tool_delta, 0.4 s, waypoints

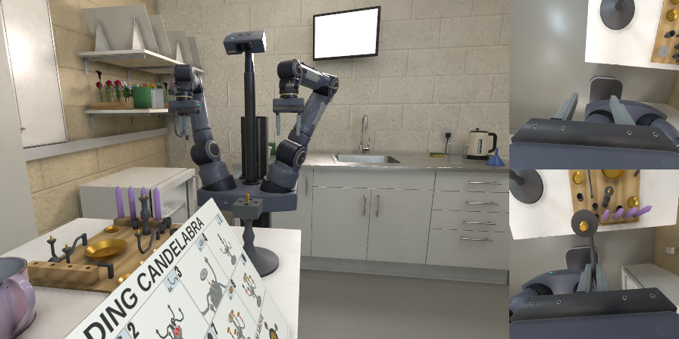R -273 89 1163, -2 99 -12, -99 0 17, 7. L 122 89 1097, -2 99 -12, -99 0 17, 60. Base. Camera 1330, 0 20 98, 100 1 0

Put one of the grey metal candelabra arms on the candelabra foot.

R500499499500500500493 L500499500500500500500 B518601426
